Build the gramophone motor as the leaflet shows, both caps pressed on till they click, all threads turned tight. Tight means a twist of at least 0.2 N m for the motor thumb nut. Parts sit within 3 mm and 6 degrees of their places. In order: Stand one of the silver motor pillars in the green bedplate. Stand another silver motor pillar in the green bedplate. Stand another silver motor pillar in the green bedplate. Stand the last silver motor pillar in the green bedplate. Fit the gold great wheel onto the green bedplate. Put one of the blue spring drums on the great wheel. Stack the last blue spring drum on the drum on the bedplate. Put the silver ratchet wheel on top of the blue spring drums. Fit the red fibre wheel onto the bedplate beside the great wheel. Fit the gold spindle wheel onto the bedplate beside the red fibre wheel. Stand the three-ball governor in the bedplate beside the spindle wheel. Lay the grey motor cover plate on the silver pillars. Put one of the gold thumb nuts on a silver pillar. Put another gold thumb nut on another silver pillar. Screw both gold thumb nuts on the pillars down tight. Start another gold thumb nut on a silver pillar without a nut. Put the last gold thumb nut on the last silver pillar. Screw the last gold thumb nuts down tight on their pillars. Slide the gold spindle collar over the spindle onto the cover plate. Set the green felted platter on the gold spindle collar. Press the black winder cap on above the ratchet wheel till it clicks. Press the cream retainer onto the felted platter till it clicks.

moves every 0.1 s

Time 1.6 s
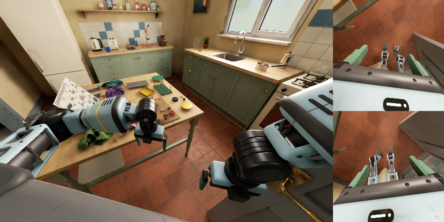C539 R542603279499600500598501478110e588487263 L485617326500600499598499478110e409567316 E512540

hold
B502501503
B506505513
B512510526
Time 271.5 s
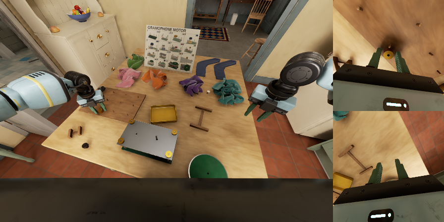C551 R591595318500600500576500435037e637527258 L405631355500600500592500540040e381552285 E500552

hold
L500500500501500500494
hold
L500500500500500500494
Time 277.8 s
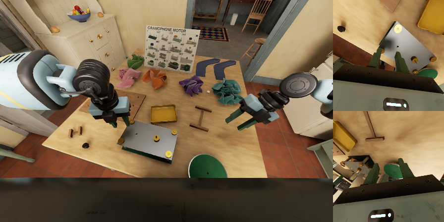C551 R569600311451587493584544469054e640536254 L454596311501600499599499514038e381535286 E500552

R485506487501489514503 L449498511500490501500e468501467
R486505487501489514500 L449498511500489500500e472502467
R487507486500489515503 L449499510500490500500e477503469
R488506486500489515500 L448498510501490501500
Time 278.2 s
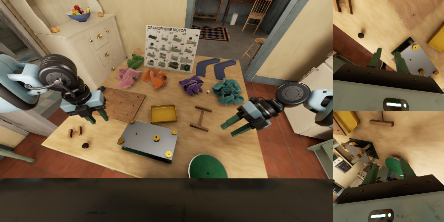C551 R563602305436575485577562483060e640539253 L432596316501600499596499529038e369536272 E500552

R489506485500489514503 L449498510500490501500
R490507483500488514500 L454499509500491500500
R492507483501488514503 L462498508500492500500
R494507483501489515500 L478499505
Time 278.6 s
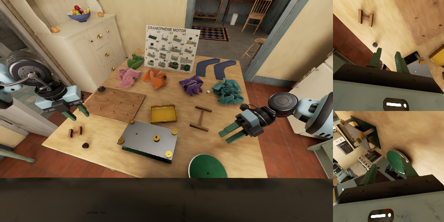C551 R558605299425560473563577497066e640544254 L412595320501600500591500542038e362538261 E500552

R496507483500489515503
R497508483500489514500
R498508482501489514500
R500509481501489514500
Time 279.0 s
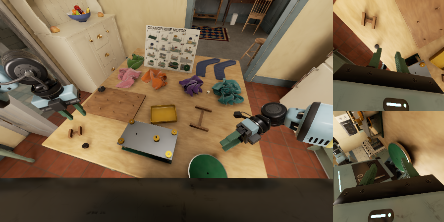C551 R556609291419544461545589507069e639549255 L410595320500600500591500542038e362538260 E500552

R502510482501489514505e495511508
R503510482500489514500e494511509
R503510484500490512500e494512508 L500500500
R502506490500494508500e496508505
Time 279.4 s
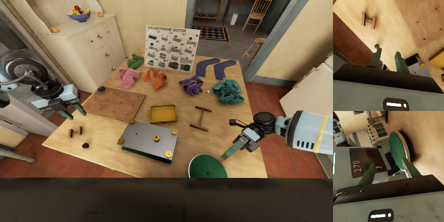C551 R557613283419528448524596514074e637555259 L410595321500600500591500542038e362538260 E500552

hold
hold
hold
R501511501
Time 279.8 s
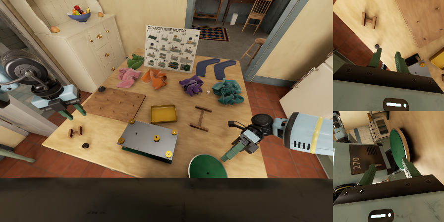C551 R558614282419525447521597514074e637555259 L410595320500600500591500542038e362538261 E500552

R501520501501499499500
R498519499e496513502
R494513496
R490508493
